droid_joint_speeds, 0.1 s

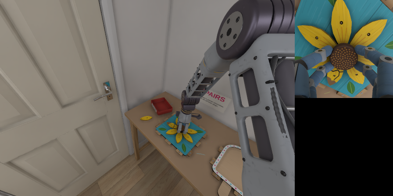R joints -13 44 109 0 27 -169, 782 114 38, 0 0 -100, -100 -3 0, 40, tips 19 -28 146, 18 28 146, -18 28 146, -18 -28 146. Torso joints 449. Head 15 37. Camera 278 212 634, 77 21 -60, 26 -97 0

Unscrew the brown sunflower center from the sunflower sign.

[0.00, 0.00, 0.00, 0.00, 0.00, 0.00, 0.79, 0.001, 0.000, 0.009, -0.010, 0.010, 0.010, -0.010, 0.010, 0.010, -0.010, -0.010, 0.010, 0.000, 0.00, 0.00]
